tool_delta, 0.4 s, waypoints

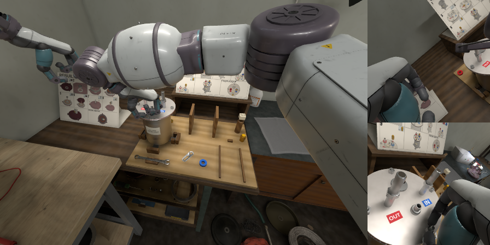R -145 350 457, 0 100 1, 93 0 36, 6, tips 25 39 133, 27 74 135, 9 56 86. L -410 205 488, -1 100 0, -38 0 -93, 11, tips 24 -36 133, 26 -80 135, 9 -54 93. Base. Head 11 40. Camera 577, 0 64 77, 100 0 0

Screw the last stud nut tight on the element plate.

R500500500500500500494t486505500i512496500m500500499 L500500500500500500499t500500500i500500500m500500500
